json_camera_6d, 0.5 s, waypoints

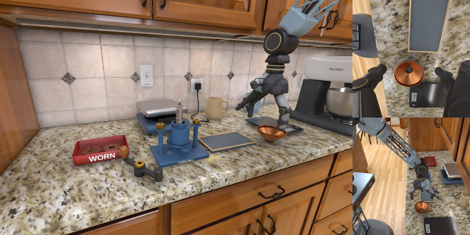R 349 4 685, -3 94 35, -36 -33 87, 125, tips 0 -76 176, 30 122 159, 0 73 178, -30 125 157. Camera 1234, 2 -95 -31
{"arm": {"position": [0.349, 0.004, 0.685], "rotation": [-0.931, 0.102, -0.350, -0.364, -0.331, 0.871], "gripper": 0.125, "thumb": [0.000, -0.076, 0.176], "index": [0.030, 0.122, 0.159], "middle": [0.000, 0.073, 0.178], "ring": [-0.030, 0.125, 0.157]}}

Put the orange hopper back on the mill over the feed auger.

{"arm": {"position": [0.395, 0.017, 0.704], "rotation": [-0.932, 0.102, -0.348, -0.362, -0.327, 0.873], "gripper": 0.126, "thumb": [0.000, -0.076, 0.176], "index": [0.030, 0.125, 0.156], "middle": [0.000, 0.073, 0.178], "ring": [-0.030, 0.124, 0.157]}}
